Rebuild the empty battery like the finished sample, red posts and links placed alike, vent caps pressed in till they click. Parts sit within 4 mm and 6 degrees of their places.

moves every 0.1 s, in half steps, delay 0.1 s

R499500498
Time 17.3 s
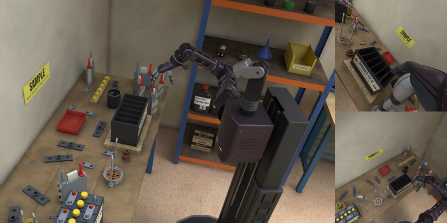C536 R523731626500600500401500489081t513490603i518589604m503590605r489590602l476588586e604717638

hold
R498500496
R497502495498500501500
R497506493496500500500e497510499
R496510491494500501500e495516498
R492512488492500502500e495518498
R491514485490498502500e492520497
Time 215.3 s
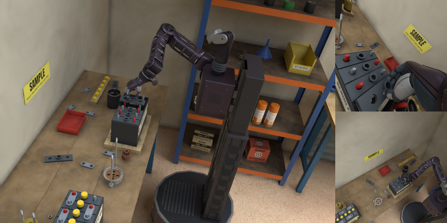C536 R488752614500600500402500479018t512524605i519554605m505553605r491536547l482535543e522691684

R502500499
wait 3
R501514497512500501500
R500528496523500502500e492482455
R499534494526500503500e492478446
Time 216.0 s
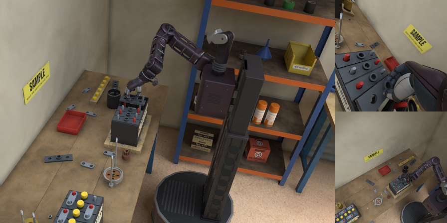C536 R488753614500600502402500479018t512524605i519554605m505553605r491536547l482535543e522691683

R499530494520500504500t502515496e496480453
R501524497t502514496e496494473
R502518499505500502500e496502486
R504512498502500499500e496506495
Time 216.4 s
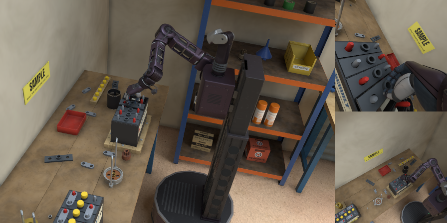C536 R488759614498599516402501479018t512524605i519554605m506553605r491536547l482535543e521688674

R506506495
R504506494500500496500
R500506496497500495500t501517494i499492497m499493497
R498504501489500496500t501513496i499493498m499494498
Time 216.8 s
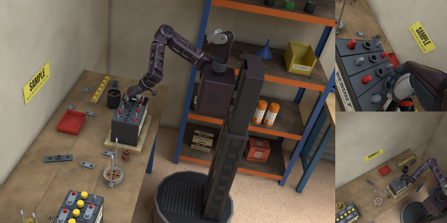C536 R488761613499599516402502480018t512524604i519555605m506554605r491536547l482535543e520689673

R495504504480500500500t502514495i500493498m500494497
R499506507475500503500t502513496
R502508508475500503500t502515496
Rt502517495i499492498m500494498
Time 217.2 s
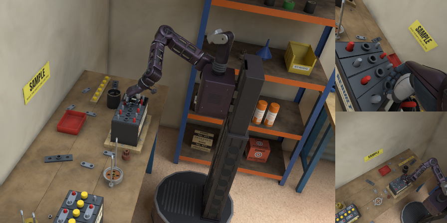C536 R488761614500600506402501479018t512523604i520554605m505553605r491536547l482535543e520692679

R501506502494500501500t502519494i498491497m499493497
Ri498490497m499492497
hold
hold
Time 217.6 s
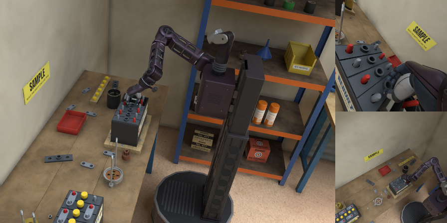C536 R488762614499600498402498479017t512524604i520555605m505554605r491536547l482535543e521694683

R500504500t501509498i499495499m500496499
Rt500499500i499500500m500499500
Rt500498500i500502500m500502500
Rt500496500i500504500m500504500
Rt500495500i500505500m500505500
hold
Rm500505500
R497496499t500496500m500505500
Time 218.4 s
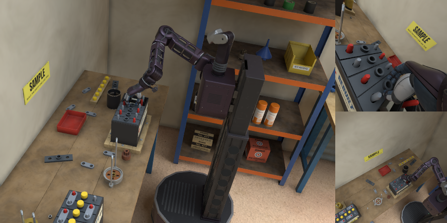C536 R488762614499600498402498479025t512521604i520560606m506556605r491536547l482535543e521694684

R497484499t500496501m500506501
R497468499
R498454501t500501500m499505501e516468501
R495450509t500499500i500502500m499505500r500500503l501498502
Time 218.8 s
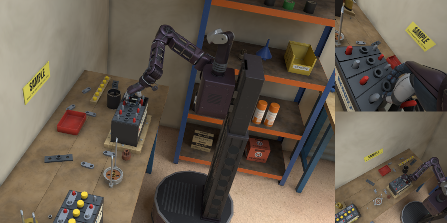C536 R488759614499600498402499479031t512517604i520561606m506560605r491536547l482535543e521693684

R492450526m500502500r500499503l500499502
R483462554m501500500r500498506l500499504
R473476583m500499500r500499504l500499503
R468492601m500499500r500500503l501498503e542512580
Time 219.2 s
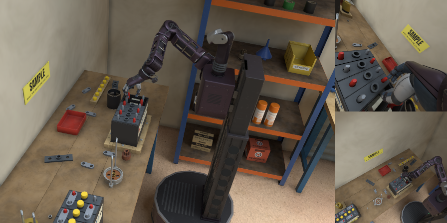C536 R486750619499600498402498479034t512517604i520563606m505564605r491534550l482534545e526688689

R464502607r500500502l501499503
R464508607500504500500
R464512607502508499500r500500502
R466514607502514499500l500500501
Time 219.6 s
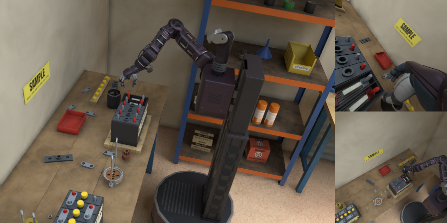C536 R479750640499600498402498480034t512516604i520563606m505563605r492534554l482533549e534692704

R464516607502522499500r500500501e533520542
R466518607501530502500e529516533
R463518606503532501500
R465522605503532501500
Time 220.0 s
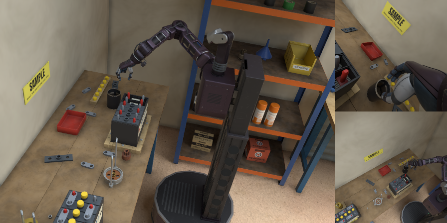C536 R472753662499600498400499493034t512516604i520563606m505563605r492534555l482533550e541696713

R465526605502532499500
R467530604500532500500
R466534602500532500500e505522511
R468538601503532501500e498520505
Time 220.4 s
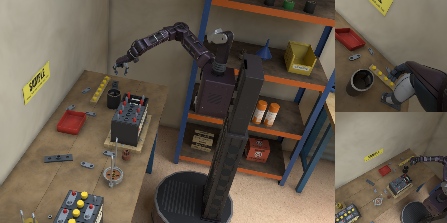C536 R465758682499600499401500514034t512516604i520563606m505563605r492534555l482533550e544702718

R468542597503532501500
R470552591502532499500
R470564587500532500500
R476574571503530501500
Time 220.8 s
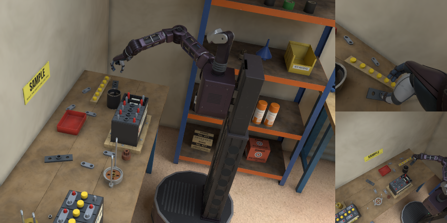C536 R459767702500600499406500535034t512516604i520563606m505563605r492534555l482533550e542707718

R483580552503528501500
R488574530503524501500e472538482
R493562514501518502500e474530483
R497544504501512502500
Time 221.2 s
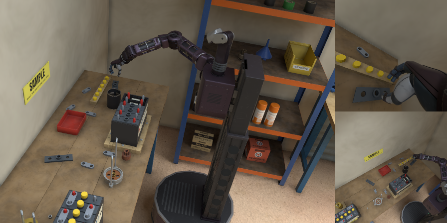C536 R454782714500600500415500552034t512516604i520563606m505563605r492534555l482533550e537715716

R502528499
R501516497e497516499
R501506497e502518504
R501502497
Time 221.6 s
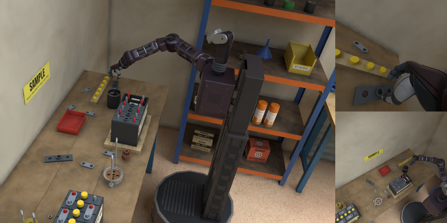C536 R454789715500600500418500557034t512516604i520563606m505563605r492534555l482533550e535718714

hold
hold
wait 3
R502496499
hold
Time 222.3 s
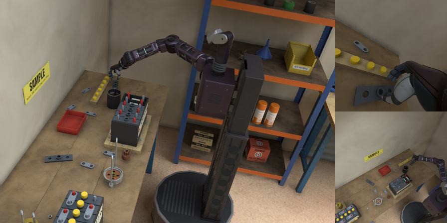C536 R454789715500600500418500557034t512516604i520563606m505563605r492534555l482533550e536720715

hold
hold
R505516502500502500500
R509534505
R509546505
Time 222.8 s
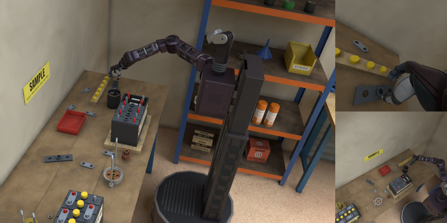C536 R454791715500600500418500557034t512516604i520563606m505563605r492534555l482533550e536720715

R504546503
R502540499
R502532499
R501516497500500500500
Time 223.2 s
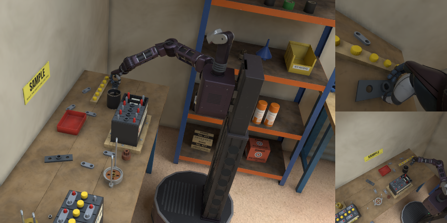C536 R455799716500600500418500558034t512516604i520563606m505563605r492534555l482533550e535725714

R503506496
hold
hold
hold
